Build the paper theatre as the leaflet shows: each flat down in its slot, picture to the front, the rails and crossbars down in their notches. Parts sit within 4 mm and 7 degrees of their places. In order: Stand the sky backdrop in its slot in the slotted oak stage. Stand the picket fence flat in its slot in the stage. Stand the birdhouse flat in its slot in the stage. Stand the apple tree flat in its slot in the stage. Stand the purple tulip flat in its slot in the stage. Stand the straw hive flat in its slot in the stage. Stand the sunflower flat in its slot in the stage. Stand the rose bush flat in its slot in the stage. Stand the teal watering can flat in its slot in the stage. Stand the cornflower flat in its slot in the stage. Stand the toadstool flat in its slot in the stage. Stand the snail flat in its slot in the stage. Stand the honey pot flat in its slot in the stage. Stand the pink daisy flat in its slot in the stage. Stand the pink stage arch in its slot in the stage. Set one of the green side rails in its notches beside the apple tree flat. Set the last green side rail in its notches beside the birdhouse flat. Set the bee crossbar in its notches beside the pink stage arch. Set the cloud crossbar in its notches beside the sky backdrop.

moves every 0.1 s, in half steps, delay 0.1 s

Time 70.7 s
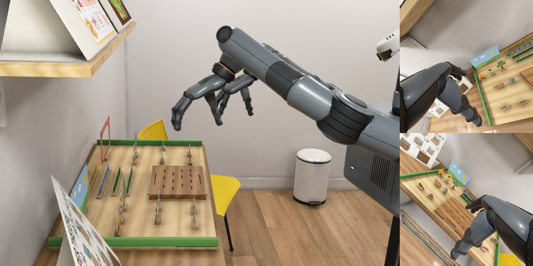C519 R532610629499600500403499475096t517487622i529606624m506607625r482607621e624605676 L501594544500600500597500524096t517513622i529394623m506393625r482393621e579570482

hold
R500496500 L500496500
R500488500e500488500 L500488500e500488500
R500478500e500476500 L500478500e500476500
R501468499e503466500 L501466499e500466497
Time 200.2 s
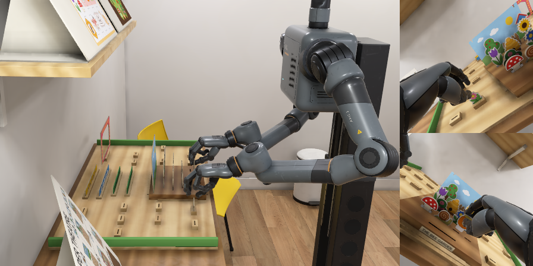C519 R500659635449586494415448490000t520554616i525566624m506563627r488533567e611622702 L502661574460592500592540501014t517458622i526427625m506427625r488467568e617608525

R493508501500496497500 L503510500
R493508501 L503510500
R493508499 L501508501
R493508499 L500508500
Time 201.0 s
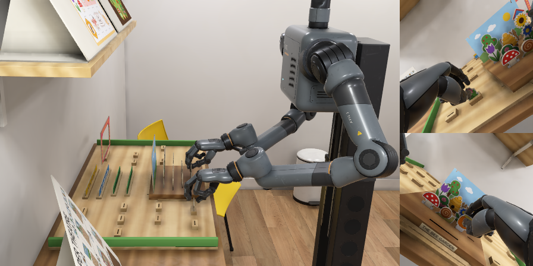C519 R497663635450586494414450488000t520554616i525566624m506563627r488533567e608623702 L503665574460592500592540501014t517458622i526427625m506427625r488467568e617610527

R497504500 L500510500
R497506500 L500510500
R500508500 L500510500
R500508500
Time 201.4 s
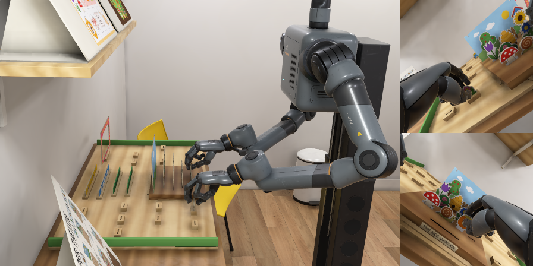C519 R497664635450586494414450488000t520554616i525566624m506563627r488533567e607623701 L503667574460592500592540501014t517458622i526427625m506427625r488467568e617611528

R500510500
R500508500
R500508500 L500500500
Re493500504
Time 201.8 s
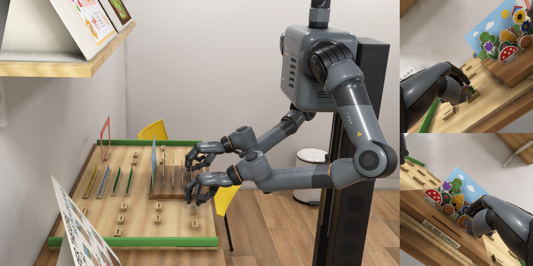C519 R497665635450586494414450488000t520554616i525566624m506563627r488533567e607623701 L503668574460592500592540501014t517458622i526427625m506427625r488467568e618611528

hold
R499502501
hold
Rt502508496i500498499m500502500
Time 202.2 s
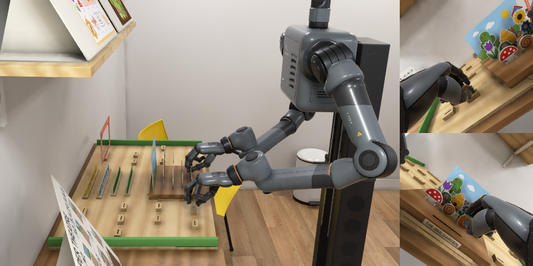C519 R497666635450586493414450488000t520554616i525566624m506563627r488533567e607623702 L503668574460592500592540501014t517458622i526427625m506427625r488467568e618611528

Rt499496502i501506500m500507500
Rt499494503i501505499m500506499
Rt498492503i501505499m500506499
Ri500503500m500501500
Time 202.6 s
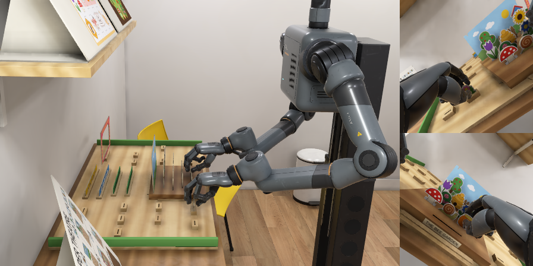C519 R497666635450586494414450488003t520550618i526571624m506569626r488533567e606623702 L503668574460592500592540501014t517458622i526427625m506427625r488467568e618611528

Rt499499501i500500501
Rt499499502i500498501m500499500
Rt499498503m500500499
Rt499497502i500498500m500501498
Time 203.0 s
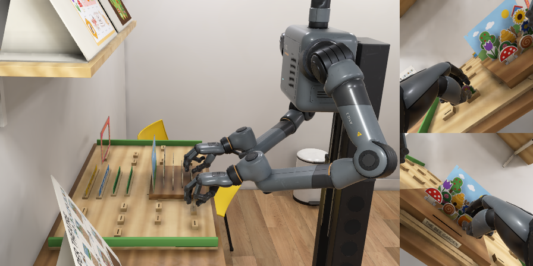C519 R497666635450586494414450488008t518547620i526572624m506570626r488533567e606623702 L503668574460592500592540501014t517458622i526427625m506427625r488467568e618611528

Rt500497501
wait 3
Lt504485494i499506501m500507501
Lt505481490i499509499m500506501
Lt504484491i499511498m500506501
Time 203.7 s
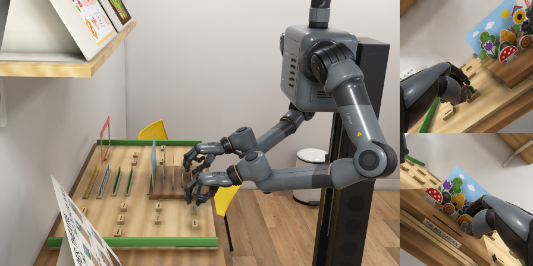C519 R497666635450586494414450488011t518543622i526571624m506571625r488533567e606623702 L503668574460592500592540501009t518454621i526428625m506428625r488467568e618611528

Lt503486490i499512497m500507500
Lt504482486m500507500
Lt505479484i499511497m500507500
Lt504481486m500508499
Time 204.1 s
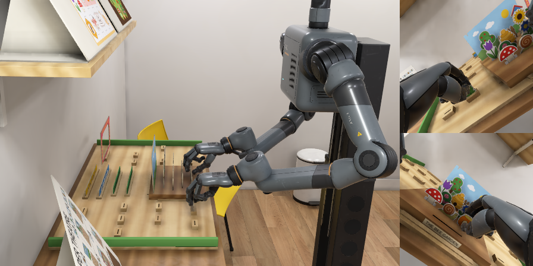C519 R497666635450586494414450488011t518543622i526571624m506571625r488533567e606623702 L503668574460592500592540501000t521445615i525433625m506434627r488467568e618611528

Lt503482487m500509497
R500500500 Li499512496m500509497
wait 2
R499476499501500499500 L500498500500500506500
R497450500501500496500 L501494501500500511500
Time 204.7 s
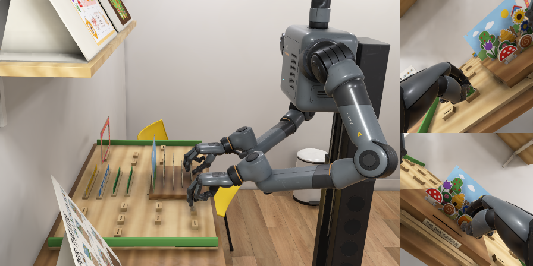C519 R497666635450587494414450488011t518543622i526571624m506571625r488533567e606623702 L503668574459591500591541501000t521443615i525432625m506435628r488467568e618611528

R492428506501500493500 L501472501
R484418513501500490500e482500510 L503448506e501486482
R467418527501500490500e460502520 L508438528500500500500e497490483
R450426538501500490500e445504524 L510436555500500503500e496504501
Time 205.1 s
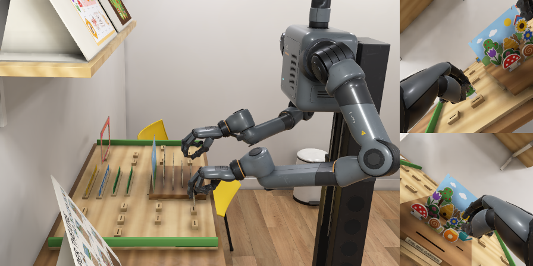C519 R495650637455589494412455487011t518543622i526571624m506571625r488533567e605623703 L504660575455589500589545501000t521442614i525432625m506434628r488467568e620610528

R436438547501500490500e432502525 L511446579
R429446551501500490500 L515460595500500503500
R424454554503500489500 L515474603500500503500
R422460552503500489500 L514486607500500503500
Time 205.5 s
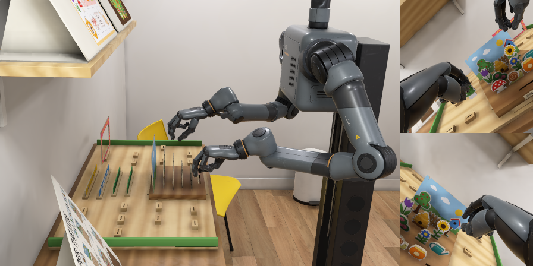C519 R481637647462593495408462486011t518543622i526571624m506571625r488533567e592623708 L507649593453588500588547501000t521442614i525432625m506434628r488467568e619613533

R418468548501500490500 L508496607500500503500e479538569
R414470547501500490500 L506502607500500503500e473536569
R411476544501500490500 L501510606500502503500e470532572
R409482542501500490500 L497516605501502504500e467528572
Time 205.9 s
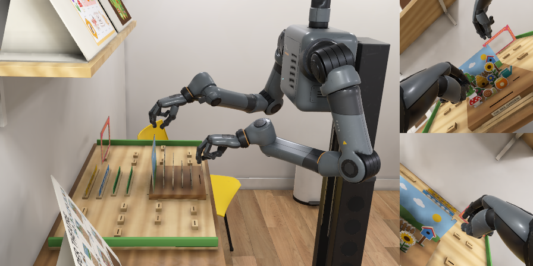C519 R464630658470595496406470485011t518543622i526571624m506571625r488533567e574620713 L509649616451587499587549501000t521442614i525432625m506434628r488467568e615622549

R407488539501500490500 L489522602e460522571
R405492541501500490500 L482528595501500501500
R405498541501500490500 L477530576
R408504541500500492500 L474528559
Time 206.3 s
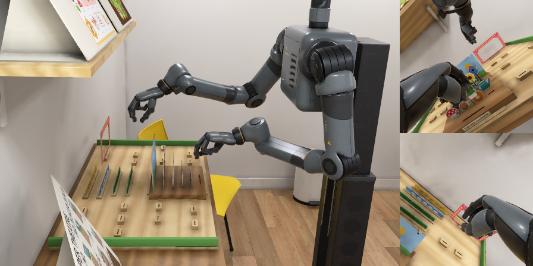C519 R444628666478598497404478485011t518543622i526571624m506571625r488533567e556614713 L506654638449586499586551501000t521442614i525432625m506434628r488467568e607627565

R409510542500500492500 L477522542
R411514541503500492500 L483514525
R414516541503500492500 L492508511
R421518540501500493500
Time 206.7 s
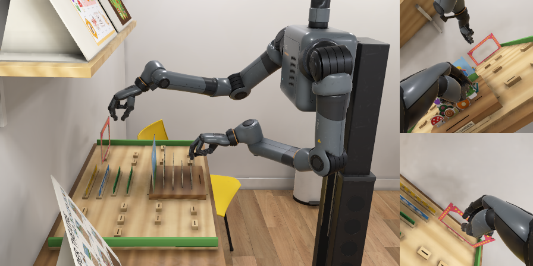C519 R424630676486599497402486484011t518543622i526571624m506571625r488533567e540605710 L501658646449586500586551501000t521442614i525432625m506434628r488467568e600628573

R433516535501500493500 L500500500
R445516530501500496500
R460512523503500497500
R475510514501500499500
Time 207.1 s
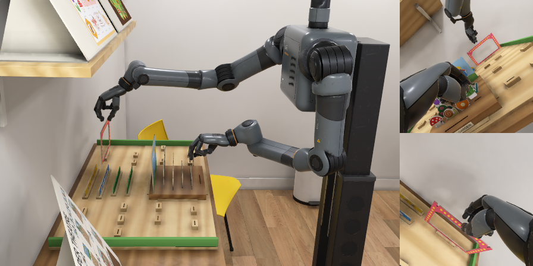C519 R410633683492600498402491484011t518543622i526571624m506571625r488533567e527595704 L501659646449586500586551501000t521442614i525432625m506434628r488467568e600628574

R487506507
hold
hold
hold
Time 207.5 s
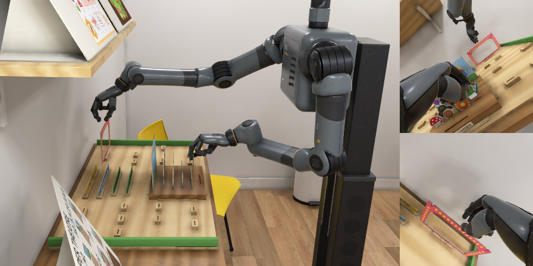C519 R408634684492600498402492483011t518543622i526571624m506571625r488533567e524591701 L501659646449586500586550501000t521442614i525432625m506434628r488467568e600628573

hold
Rt499491502i500497500m500497500
Rt499485502
Rt499485501i500498500m500498500
Rt500490500
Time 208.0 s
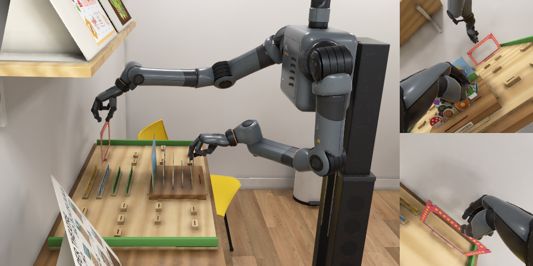C519 R408634684492600498402492484016t517536623i525568624m506569625r488533567e524591701 L501659646450586500586550501000t521442614i525432625m506434628r488467568e600628573

Rt500495500
hold
hold
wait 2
R500502500 L500502500500498503500
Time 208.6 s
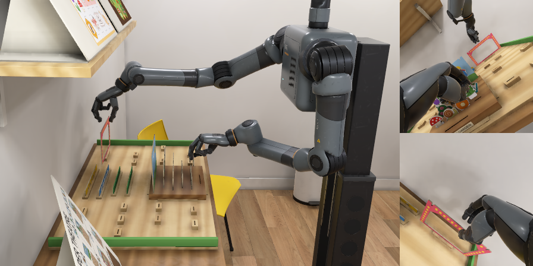C519 R408634684492600498402492484026t517526624i525568624m506568625r488533567e524591701 L501659646450586500586550501000t521442614i525432625m506434628r488467568e600628573

R499504501 L499506501497496506500
R500506500 L497510503497496506500
R500508500 L497510503497494506500
R500508500 L497512503497494506500
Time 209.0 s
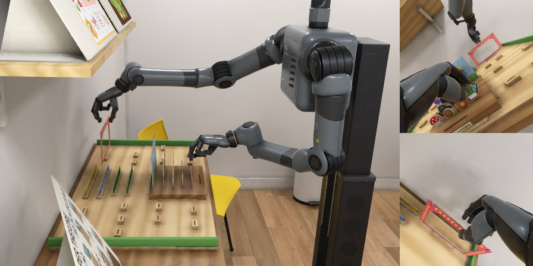C519 R408635684492600498402492483026t517526624i525568624m506568625r488533567e524591701 L501660646447585498585553502000t521442614i525432625m506434628r488467568e598628574

R500508500 L496510501499496504500
R500508500 L494510500
R500508500501500499500 L493510499
R501508499 L493508499
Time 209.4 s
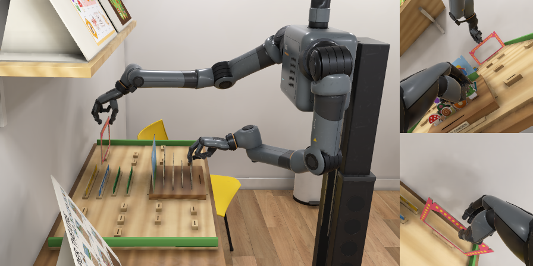C519 R407637685492600498402492484026t517526624i525568624m506568625r488533567e524592700 L500662647444583495583556504000t521442614i525432625m506434628r488467568e597628575

R501508499 L496508499
R501510501 L497506500
R501508501 L499504501
R500508500 L499504501
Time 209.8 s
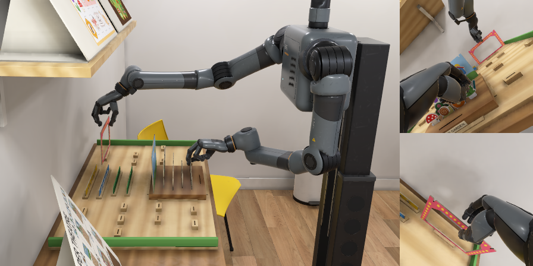C519 R408639685493600499402493483026t517526624i525568624m506568625r488533567e524592700 L499664646445583495583556504000t521442614i525432625m506434628r488467568e596628575

R500508500 L500504500
R500508500 L501506499
R500506500 L501508499
L500510500
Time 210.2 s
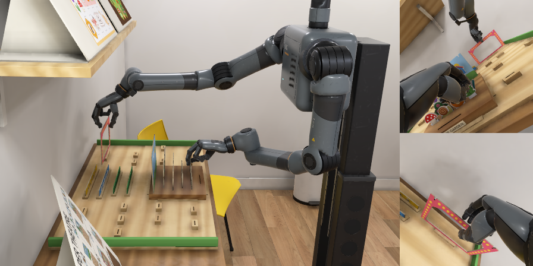C519 R408641685493600499402492483026t517526624i525568624m506568625r488533567e524592699 L499665646445583495583556505000t521442614i525432625m506434628r488467568e595628575

L500508500
L501506501
L500506500
L500502500
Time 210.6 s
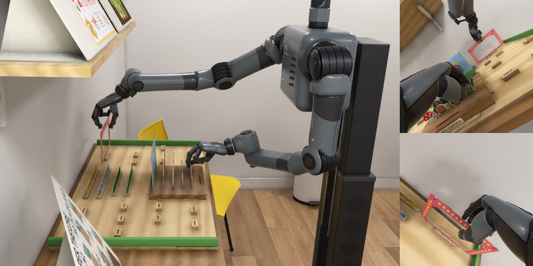C519 R408641684493600499402492483026t517526624i525568624m506568625r488533567e524592699 L499667646445583495583556504000t521442614i525432625m506434628r488467568e595628575

hold
hold
Lt502492495i500504499m500501499
Lt497516508i501493500m500495500
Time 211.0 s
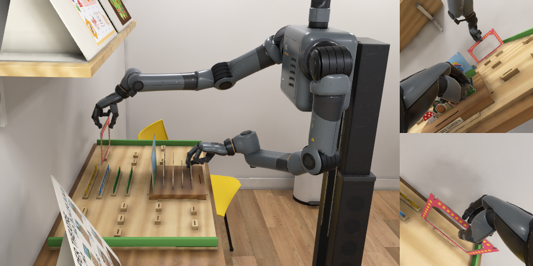C519 R408641684493600499402492483026t517526624i525568624m506568625r488533567e524592699 L499667647445583495583556504000t521442614i525432625m506434628r488467568e595628575

Lt496524510m500493500
Lt496528510i501493500m500494501
Lt498510503i500498500m500498499
Lt500496499i500502500m500500498
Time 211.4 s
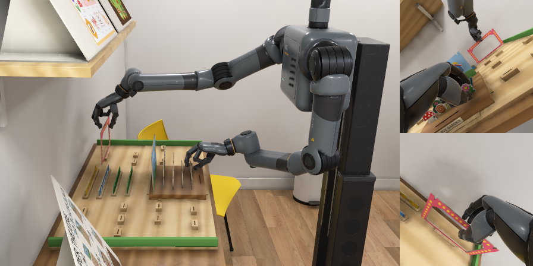C519 R408641684493600499402492483026t517526624i525568624m506568625r488533567e524592699 L499667647444583495583556504021t517463623i526424625m506426629r488467568e595628575

Lt501488497m500501498
Lt502486496m500501499
Li500501500m500500499
Lm500500498
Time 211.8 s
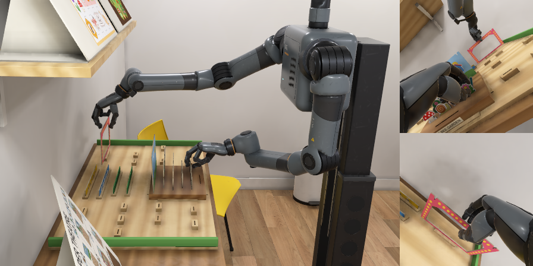C519 R408641685493600499402492483026t517526624i525568624m506568625r488533567e524592699 L499667646445583495583556504007t519451620i526426625m506428627r488467568e595628575

Lm500499498
Lm500499499
Rt500507500i499495500m500493500
Rt501519497i499489497m500489496
Rt502520495i499489496m500489495
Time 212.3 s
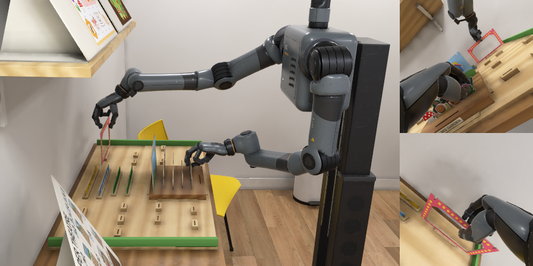C519 R408641685493600499402492483019t517529624i525565624m506564624r488533567e524592699 L499667646445583495583556504005t519448619i526427625m506427625r488467568e595628575

Rt503520494i499489496m500489495
Rt503518493i499489495m500490494
Rt504519492m500490494
Rt504522490m500490494
R500500500t504524487
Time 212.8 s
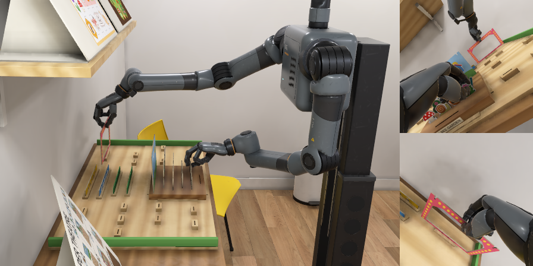C519 R408641684493600499402492483000t518543621i525557621m506556620r488533567e524592699 L499667646445583495583556504005t519448619i526427625m506427625r488467568e595628575

hold
Rt503523487i499489495
hold
hold
R501498499 L500476500500506500500
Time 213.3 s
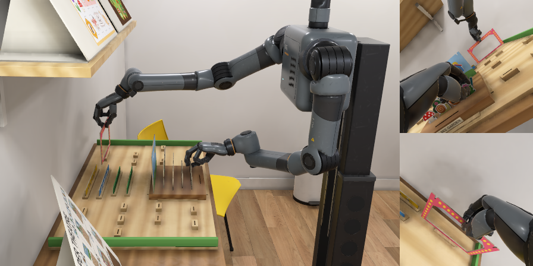C519 R408641685493600499402492483000t518544621i525558622m506556620r488533567e524592699 L499667646445583495583556504005t519448619i526427625m506427625r488467568e595628575

R503492500 L501448496500510500500
R501474501499500501500 L507432473499514499500
R504452499 L514430449499520499500
R524434490 L520442424501522499500
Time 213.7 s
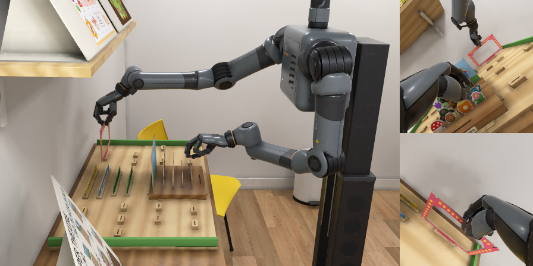C519 R408637685492600498402492483000t518544620i525558622m506556620r488533567e524592700 L499656643445584500584555497005t519448619i526427625m506427625r488467568e598629571

R545428480e528514545 L524460405501520499500e540480393
R564432473501500499500 L526474395500520500500
R574442466 L524484394500522500500
R578448462 L524490394500522500500
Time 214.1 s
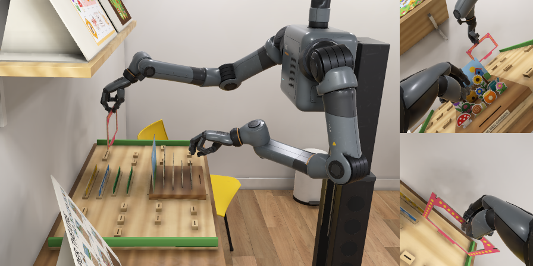C519 R418623680492600499402492483000t518544620i525558622m506556620r488533567e530595708 L505648623447584509582554483005t519448619i526427625m506427625r488467568e607624549

R579450458 L523494393501520499500
R578450456 L521498394501520499500e533418397
R576452452499500496500 L521500394500522500500
R576454449 L519502394500522500500
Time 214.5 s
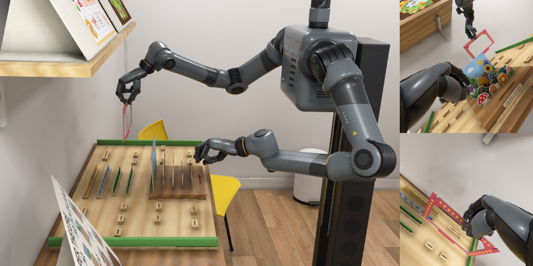C519 R435611671491600499402491484000t518544620i525558622m506556620r488533567e538600714 L509646600449584519579554470005t519448619i526427625m506427625r488467568e614609524

R576454446 L517506395501522499500
R575456445 L519510397500520497500
R575458442 L521510400500518497500
R575464439501500496500 L516506414500518500500
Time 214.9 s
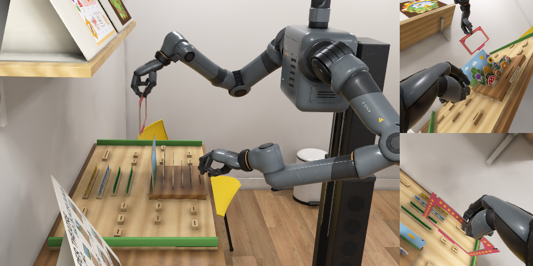C519 R452602660492600498402492484000t518544620i525559622m506556620r488533567e540603714 L514647577454585527573553458005t519448619i526427625m506427625r488467568e629598522

R575470436 L510506428500514500500
R575480434 L507504445501510499500
R578490434500498497500 L506502463501508499500
R581508436 L503500483
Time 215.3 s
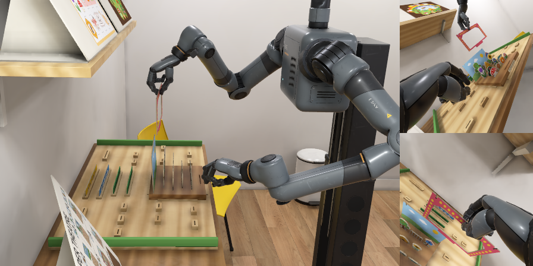C519 R468596646493600499402493484000t518544620i525559622m506556620r488533567e540605710 L516648563457585532569553451005t519448619i526427625m506427625r488467568e634596524

R578524442500500497500e511518483
R575544448e523522492
R569560456e533526499
R564570465 L500502500
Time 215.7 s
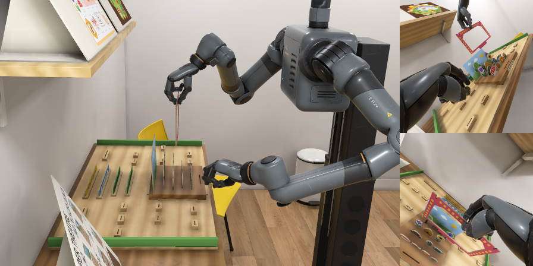C519 R485603634494600499401494484000t518544620i525559622m506556620r488533567e542609706 L516648562457585532568553450005t519448619i526427625m506427625r488467568e634596523

R561576470500500497500
R557578477
R548578483
R540568489
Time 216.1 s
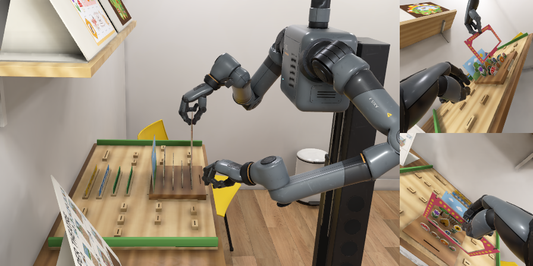C519 R498620628495600499401495484000t518544620i525559622m506556620r488533567e552614707 L516649562458585532568553450005t519448619i526427625m506427625r488467568e634596523

R531556492499498499500
R523542494
R516530496
R507516499e503498506
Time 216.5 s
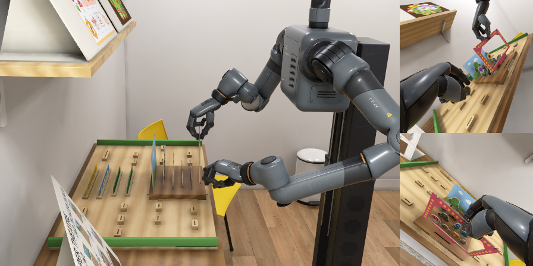C519 R504631626496600499402496483000t518544620i525559622m506556620r488533567e560617710 L516649562458585532568553450005t519448619i526427625m506427625r488467568e634596523

hold
hold
hold
R503502500497496503500
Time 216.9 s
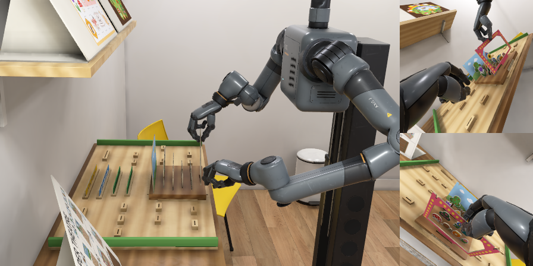C519 R504632626496600499401496483000t518544620i525559622m506556620r488533567e560617711 L516649562458585532568553450005t519448619i526427625m506427625r488467568e634596523

R504506501497492506500
R504510501499494504500
R501510501499498501500
R500510500
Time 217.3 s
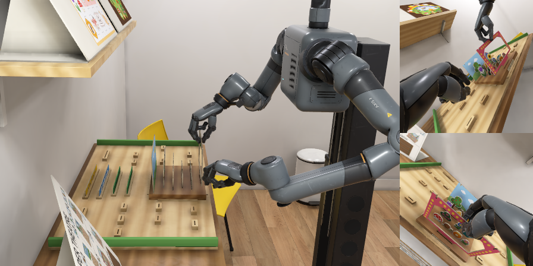C519 R505634626493600497402493480000t518544620i525559622m506556620r488533567e562616714 L516649562457585532568553450005t519448619i526427625m506427625r488467568e634596523

R500508500
R500504500
hold
hold
R500502500
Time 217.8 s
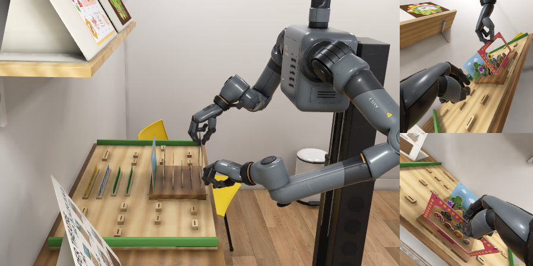C519 R505635626493600497402493480000t518544620i525559622m506556620r488533567e563616714 L516649562458585532568553450005t519448619i526427625m506427625r488467568e634596523

R500504500
R500506500
R499506501
R501506501
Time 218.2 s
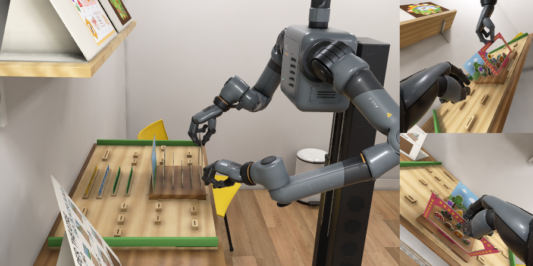C519 R504636626493600497402493480000t518544620i525559622m506556620r488533567e563616714 L516649562458585532568553450005t519448619i526427625m506427625r488467568e634596523

R501506501
R500508500
R497508500
R497508500499498499500
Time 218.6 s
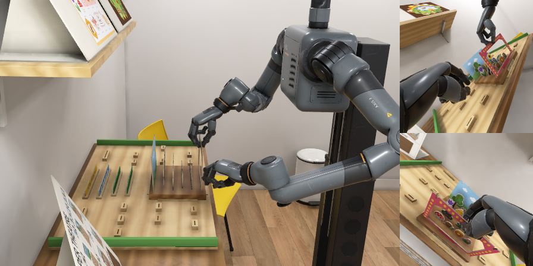C519 R504637626493600497402493480000t518544620i525559622m506556620r488533567e564616715 L516649562457585532568553450005t519448619i526427625m506427625r488467568e634596523

R496510501500500497500
R494510500500500497500
R496508499500500497500
R497504500500500497500
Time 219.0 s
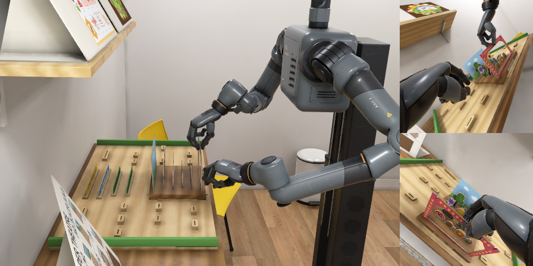C519 R503640626495600496402495479000t518544620i525559622m506556620r488533567e564616715 L516649562458585532568553450005t519448619i526427625m506427625r488467568e634596523

hold
hold
R500502500t502503498i500504500m500507502
Rt501487501i501506500m500510504
Rt502486502i501506500m500511505
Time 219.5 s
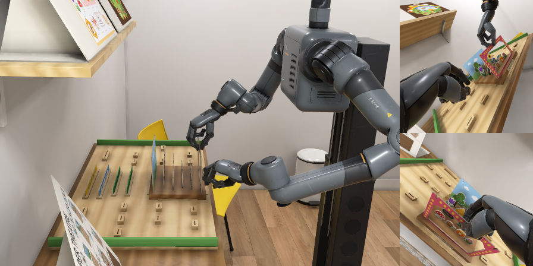C519 R503640626496600496402496479000t519544620i525560622m506557620r488533567e564616714 L516649562457585532568553450005t519448619i526427625m506427625r488467568e634596523

Rt500484502m500505503
Rt498492501i500496500m500497500
Rt497497501m500493499
Ri499495500
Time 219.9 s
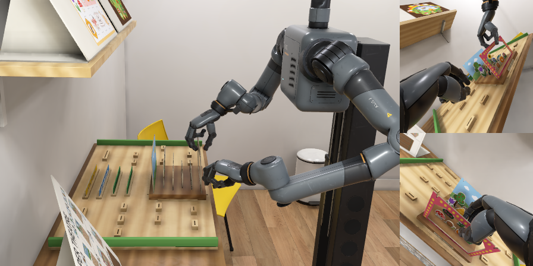C519 R503640626496600496402496479020t519528622i525564622m506566625r488533567e564616714 L516649562457585532568553450005t519448619i526427625m506427625r488467568e634596523

Rt499501501i499495500m500496500
Ri499495500
hold
Ri500499501
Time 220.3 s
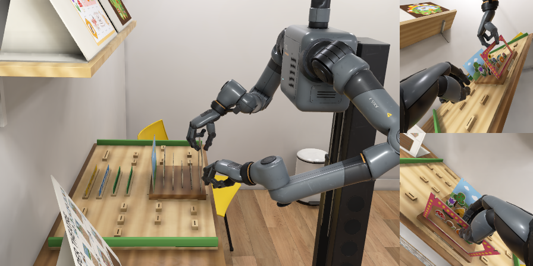C519 R503640626496600496402496479013t517528623i524557622m506559624r488533567e564616714 L516649562458585532568553450005t519448619i526427625m506427625r488467568e634596523

hold
R500496500i500501501
R500478500500500497500i500502501
R496458499501502496500i500502501
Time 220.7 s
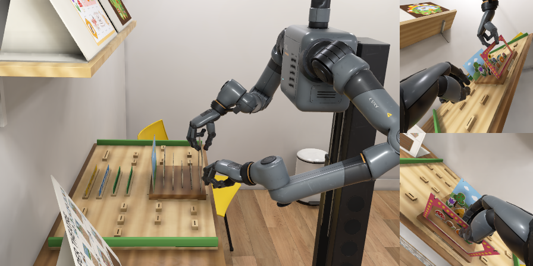C519 R503639626497600496402496479013t517529623i524557623m506559624r488533567e564616714 L516649562458585532568553450005t519448619i526427625m506427625r488467568e634596523

R482440496503504494500i500502501
R463434494501504493500i500501501e445492467
R438444494503504492500
R417460493503504492500
